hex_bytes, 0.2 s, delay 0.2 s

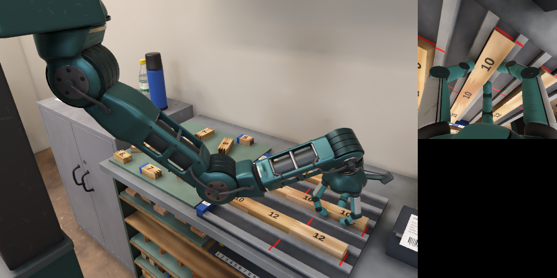R 298 541 602, -1 100 5, -66 3 -75, 44, tips 0 -35 153, 24 14 151, -24 14 151. Base. Camera 579, -2 46 89, 100 5 0

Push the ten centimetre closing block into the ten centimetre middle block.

800800800800800800A7A8007DD7FE8258078027E8813802800800800
